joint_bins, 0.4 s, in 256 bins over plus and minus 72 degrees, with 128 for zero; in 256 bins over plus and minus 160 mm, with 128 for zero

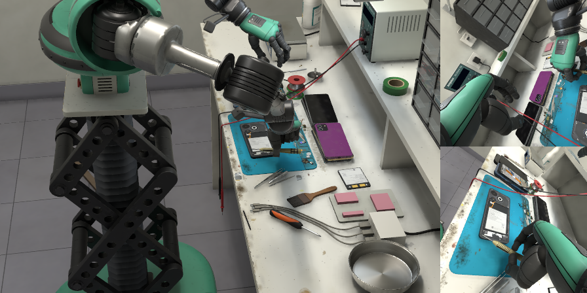R joints 83 34 -126 99 63 -14 9, 395 -33 797, 4 0 -100, 31 95 1, 0, tips 18 35 106, 19 54 108, 7 45 63, -10 43 56, -22 41 51. L joints 13 65 -36 137 25 -47 24, 409 142 972, 35 0 -94, -73 63 -27, 31, tips 15 -24 124, 24 -69 125, 6 -70 125, -10 -41 66, -22 -39 59. Torso joints 340. Base. Camera 75 -1509 1888, 9 81 -58, 99 -12 -1

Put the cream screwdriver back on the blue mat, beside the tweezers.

124 126 127 122 129 132 126 0 128 128 128 128 128 128 128 128 128 128 128 128 128 128 128 128 128 128 128 128 128 128 82 128 128 128 128 128 128 128 128 128 128 128 128 128 128 128 128 128 128 128
